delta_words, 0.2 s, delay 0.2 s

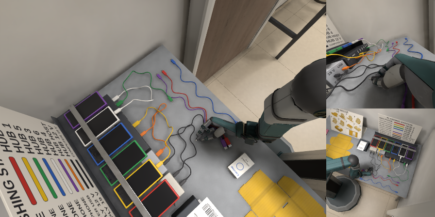R 120 711 111, -76 46 -45, -51 0 86, 0, tips 18 36 125, 19 56 127, 6 44 66. Base. Camera 719, -5 95 31, 100 5 0

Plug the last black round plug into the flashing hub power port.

R left 1 up 22 away 2 tipaway 0t498516494i501483494m500501497 B500500500
